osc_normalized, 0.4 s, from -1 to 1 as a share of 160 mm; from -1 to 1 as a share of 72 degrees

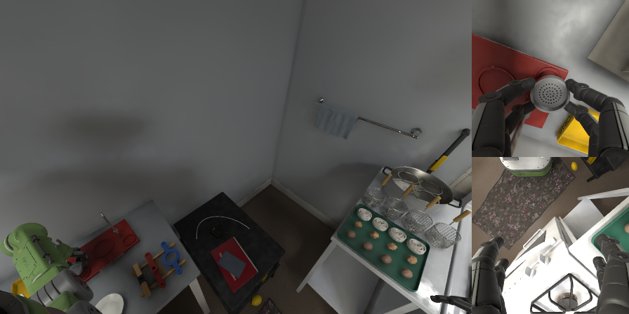R 206 -559 263, 0 0 -100, 100 1 0, 126, tips 18 -74 147, 18 74 147, -18 74 147, -18 -74 147. L 346 661 84, 0 -1 -100, -94 33 0, 39, tips 18 28 146, 18 -28 146, -18 -29 146, -18 28 146. Base. Head 3 40. Camera 117 7 888, 76 4 -65, 5 -100 0

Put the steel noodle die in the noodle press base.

[0.001, 0.003, 0.001, 0.000, 0.000, 0.000, -1.00, 0.000, 0.000, 0.000, 0.000, 0.000, 0.000, 0.000, 0.000, 0.000, 0.000, 0.000, 0.000, -0.005, 0.003, -0.117, 0.002, 0.003, -0.008, 0.61, 0.000, 0.000, 0.000, 0.000, 0.000, 0.000, 0.000, 0.000, 0.000, 0.000, 0.000, 0.000, 0.000, 0.000, 0.000, 0.000, 0.000]
